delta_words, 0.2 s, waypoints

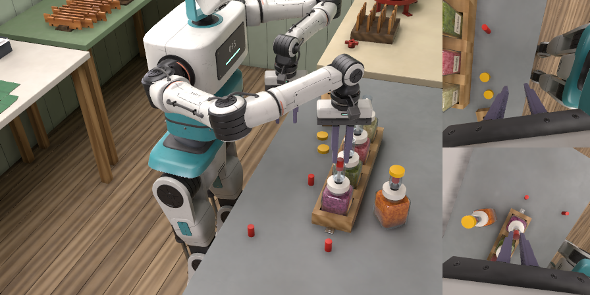R 243 889 1094, 0 100 0, -99 0 10, 18. L 133 987 1430, 0 100 0, -100 0 9, 44. Base. Camera 1096, -5 61 79, 100 8 0

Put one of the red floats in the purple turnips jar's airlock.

R down 11 tipaway 0 close 18 L right 0 tipaway 0 B500500500
